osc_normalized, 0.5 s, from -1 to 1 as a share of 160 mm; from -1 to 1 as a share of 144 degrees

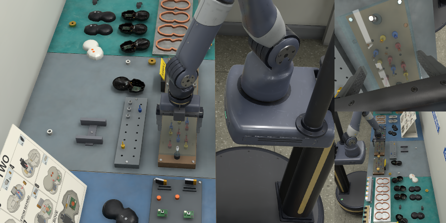R 317 137 863, 1 0 -100, -100 2 -1, 103. Base. Camera 313 1020 1902, 3 -67 -74, -100 -5 0

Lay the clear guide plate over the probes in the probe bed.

[0.001, 0.002, -0.041, 0.000, 0.000, 0.000, -0.70, 0.000, 0.000, 0.000]
